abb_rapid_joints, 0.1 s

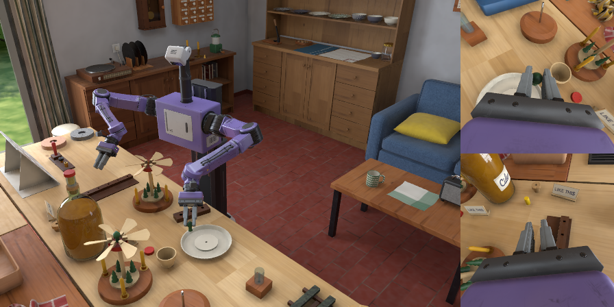R joints 113 50 66 124 25 68 64, 573 -126 917, 80 14 -59, 17 -98 0, 17. L joints 130 67 39 95 34 63 63, 636 512 897, 65 45 -62, 57 -82 0, 22. Torso joints 625. Base. Camera 1530 1361 1852, -72 -52 -47, -58 81 -1
T_ROB_R: MoveAbsJ [112.6,50.4,66.4,123.6,25.1,67.7,63.6], vmax, fine, tool0;
T_ROB_R: g_MoveTo 16.9;
T_ROB_L: MoveAbsJ [129.6,66.6,38.7,95.5,33.7,62.6,62.9], vmax, fine, tool0;
T_ROB_L: g_MoveTo 22.4;
Set_torso [624.6];
Set_base [0.0,0.0,0.0];

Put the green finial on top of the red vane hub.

T_ROB_L: MoveAbsJ [134.4,64.2,39.3,104.4,32.6,72.2,63.6], vmax, fine, tool0;
T_ROB_L: g_MoveTo 17.1;
Set_base [-0.2,0.0,0.0];
